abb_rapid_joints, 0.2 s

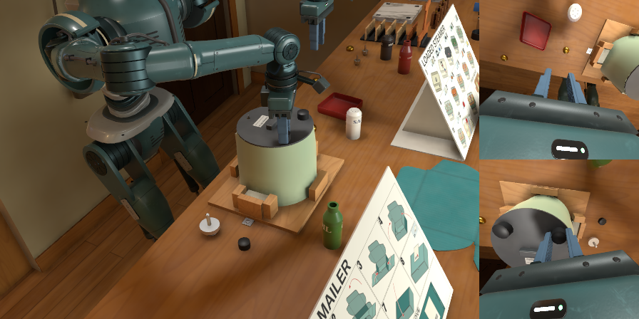R joints 104 23 -106 87 -76 81 42, 494 -83 192, 0 1 -100, 33 -95 -1, 27. L joints 106 58 -94 108 -79 97 -130, 426 268 255, -1 1 -100, 0 -100 -1, 30. Torso joints 394. Base. Camera 882 -836 761, -45 66 -60, 86 50 -10
T_ROB_R: MoveAbsJ [104.2,23.4,-105.8,87.4,-76.0,80.6,42.1], vmax, fine, tool0;
T_ROB_R: g_MoveTo 26.6;
T_ROB_L: MoveAbsJ [105.7,58.5,-93.6,108.2,-78.9,97.4,-129.8], vmax, fine, tool0;
T_ROB_L: g_MoveTo 30.4;
Set_torso [394.3];
Set_base [0.0,0.0,0.0];

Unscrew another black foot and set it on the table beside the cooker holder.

T_ROB_R: MoveAbsJ [103.4,23.8,-104.9,87.6,-76.7,80.9,13.7], vmax, fine, tool0;
T_ROB_R: g_MoveTo 0.0;
T_ROB_L: MoveAbsJ [105.7,58.5,-93.7,108.3,-78.9,97.3,-129.8], vmax, fine, tool0;
